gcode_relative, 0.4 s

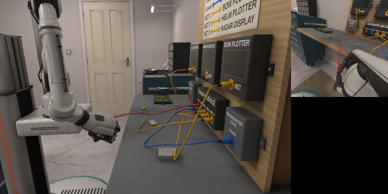R 303 -148 782, -2 45 -89, 96 25 11, 1, tips 25 50 154, 26 81 157, 9 64 89, -14 61 80, -31 59 72. Base. Camera 448 -959 1175, 5 97 -23, 100 -5 -1

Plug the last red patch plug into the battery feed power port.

G91 G1 X9.3 Y-16.5 Z75.4 A-9.7 B-7.4 C8.7 S0.4
